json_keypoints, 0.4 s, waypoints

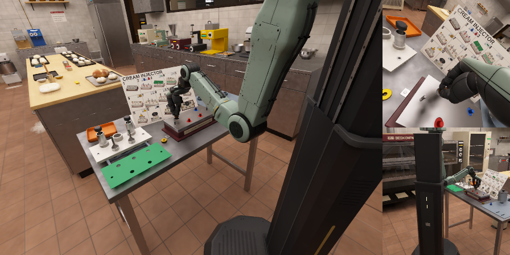R 449 -359 103, 0 0 -100, 74 -67 0, 0, tips 20 45 149, 31 61 150, 8 66 150, -14 50 69. Base. Camera 211 472 535, 16 -83 -53, -99 -15 -6
{"arm": {"points": [449.1, -358.9, 223.0, 441.9, -352.6, 102.9, 456.8, -366.0, 103.0], "thumb": [19.8, 45.2, 148.6], "index": [31.3, 61.1, 150.2], "middle": [7.6, 66.5, 149.8], "ring": [-13.8, 50.1, 69.2]}, "base": [0.0, 0.0, 0.000]}

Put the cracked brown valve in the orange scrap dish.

{"arm": {"points": [486.4, -382.9, 245.2, 479.0, -376.5, 125.2, 494.0, -389.8, 125.2], "thumb": [20.7, 51.3, 146.5], "index": [30.3, 57.9, 149.1], "middle": [7.4, 62.2, 148.0], "ring": [-13.8, 51.1, 67.4]}, "base": [0.5, 0.0, 0.000]}
